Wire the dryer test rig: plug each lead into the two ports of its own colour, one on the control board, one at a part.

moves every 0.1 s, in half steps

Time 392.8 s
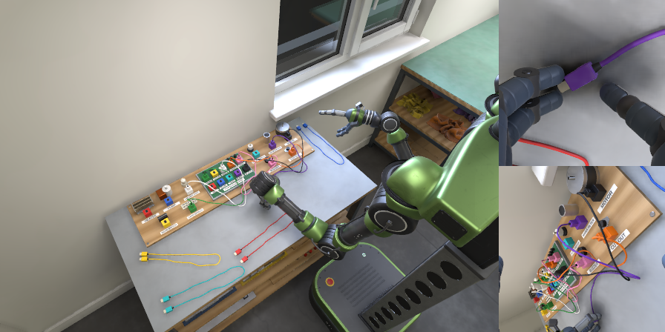C553 R586745492431563535564576490126t500425646i512574646m488574646e682775419 L517796424500600500553500585029t500524645i512477647m488477646e575772365

L502454499503498501500
L502440499505496502500i500499500
L502436499509494505500t500497500i500503500m500501500
L501442497511492504500t500491498i500507499m500506499
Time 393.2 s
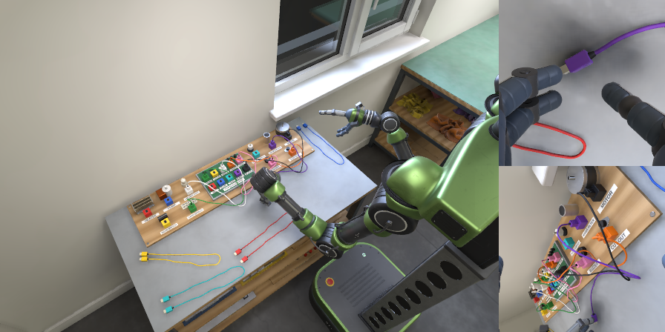C553 R586744492430563535564576490126t500425646i512574646m488574646e682775419 L517788425499600502551499586031t500525645i512476647m488476646e573772366

L503458496509494505500t500497499i500503499m500503499
L502474499505496502500t500501500i500499500m500500501
L502488499m500498501
hold
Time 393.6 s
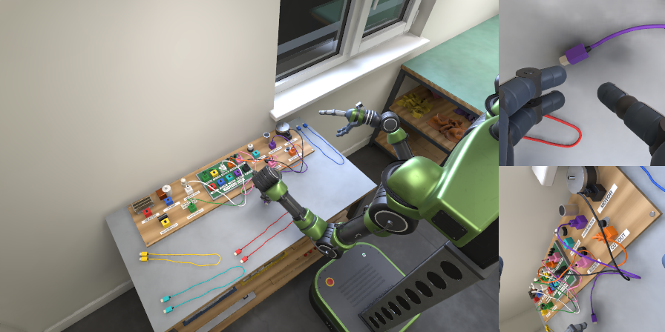C553 R586744492430563535564576490126t500425646i512574646m488574646e682775419 L517782425497600506549496587026t500522645i512479646m488478647e572772366

Li500499500
hold
hold
hold
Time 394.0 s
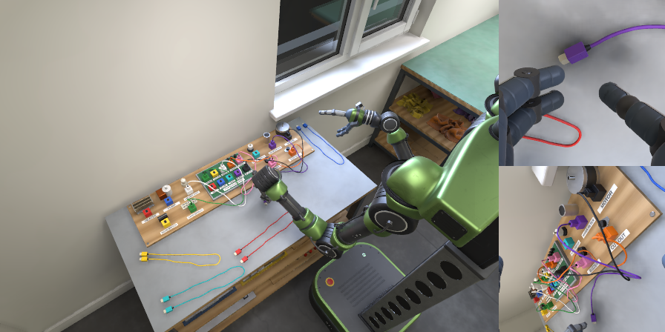C553 R586744492431563535564576490126t500425646i512574646m488574646e682775419 L517782425497600506549496587028t500523645i512478646m488478647e572772366

hold
L502500499
hold
hold
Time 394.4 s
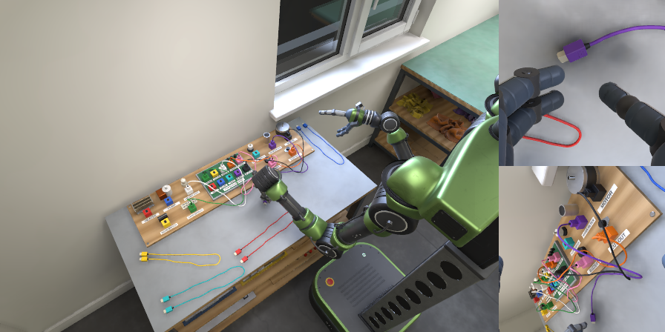C553 R586744492430563535564576490126t500425646i512574646m488574646e682775419 L517782425497600506549496587028t500523645i512478646m488478647e572772366

hold
hold
hold
hold
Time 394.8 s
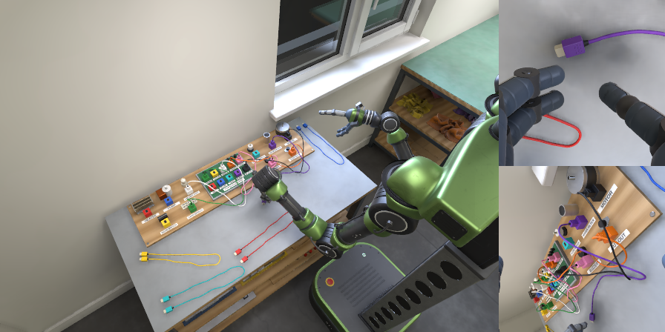C553 R586744492430563535564576490126t500425646i512574646m488574646e682775419 L517782425497600506549496587028t500523645i512478646m488478647e572772366

hold
hold
hold
hold
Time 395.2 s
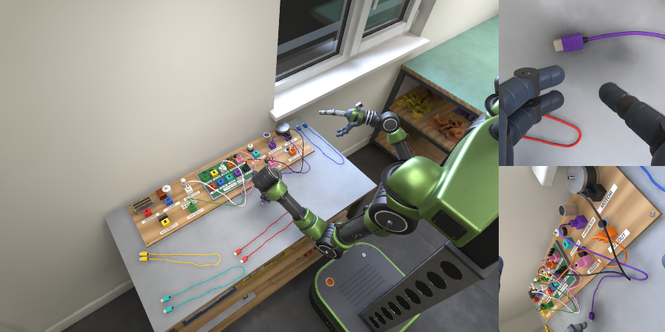C553 R586744492430563535564576490126t500425646i512574646m488574646e682775419 L517782425497600506549496587028t500523645i512478646m488478647e572772366

hold
hold
hold
L502500504504498505500m500501500
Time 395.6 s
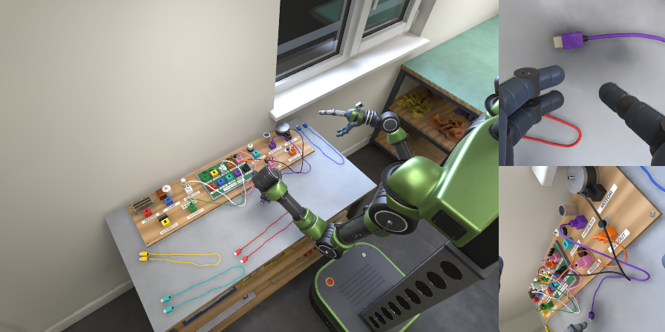C553 R586744492431563535564576490126t500425646i512574646m488574646e682775419 L517782425497600506549496587028t500523645i512478646m488478647e572772366

L503502507507494510500t500495499i500504499m500505499
L504506514512492516500t500498500i500502500m500502500
L505506515516490524500t500493498i500506499m500506498
L507506519520488528500t500501501i500500501m500499500
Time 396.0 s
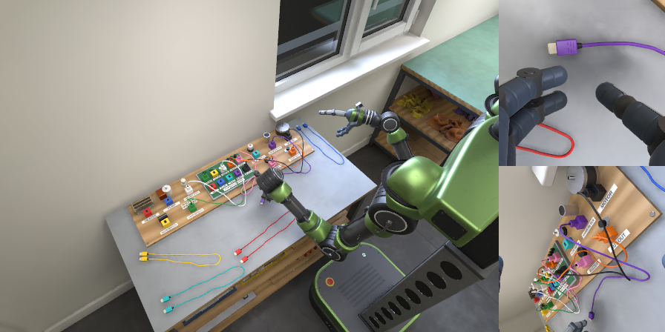C553 R586745492431563535564576490126t500425646i512574646m488574646e682775419 L517783427489599511546495589021t500520645i512481646m488481646e577773363

L505504520522484532500
L505504520524484533500
L505504520525484535500i500499500
L507504519525484535500
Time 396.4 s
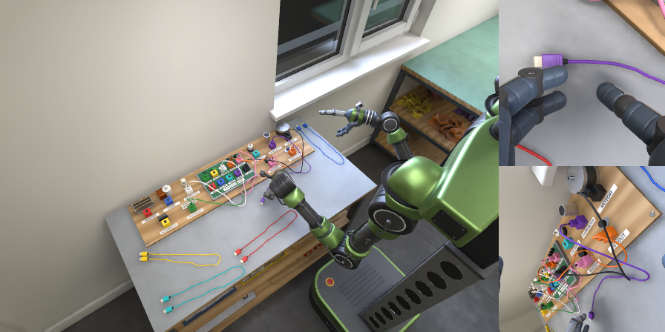C553 R586744492430563535564576490126t500425646i512574646m488574646e682775419 L517784431470593522539491592023t500521646i512480647m488480646e588775356

L506504517523484535500
L505504515525486535500
L504506514525488535500
L505506511527488534500
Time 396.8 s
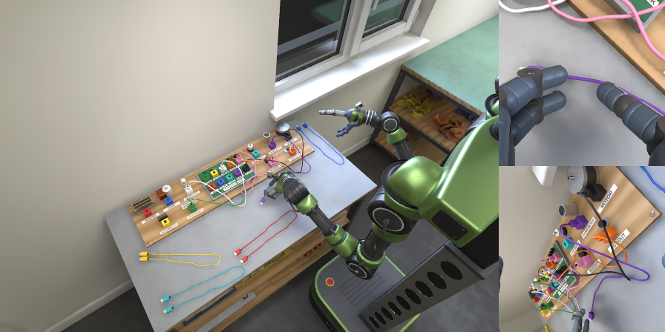C553 R586744492430563535564576490126t500425646i512574646m488574646e682775419 L518785434450581531533485593024t500521646i512480647m488480646e599775347

L504504509528488536500
L503504505528488536500
L501502502528488536500
L502502499527488534500
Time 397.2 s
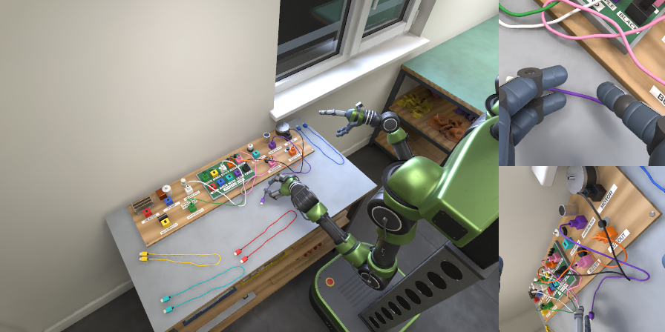C553 R586744492430563535564576490126t500425646i512574646m488574646e682775419 L518785436433564538531477592024t500521646i512480647m488480646e608773338

L501500497527488534500
L499498494529486533500
L497496488528484531500
L493496486527478529500
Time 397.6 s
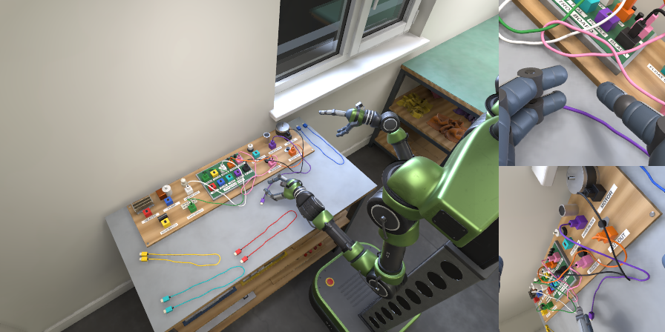C553 R586744492430563535564576490126t500425646i512574646m488574646e682775419 L517785435420543541529467590024t500521646i512480647m488480646e613771331

L492492484524474526500
L491494482520470524500
L491492482516466519500
L492492484510462513500
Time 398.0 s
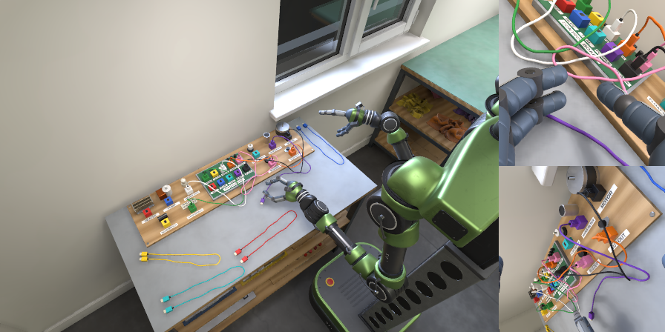C553 R586745492430563535564576490126t500425646i512574646m488574646e681775419 L515783432409526532520460589024t500521646i512480647m488480646e611771328

L492492484505458506500
L494494487498456501500
L495496489494458496500
L497494493490460494500
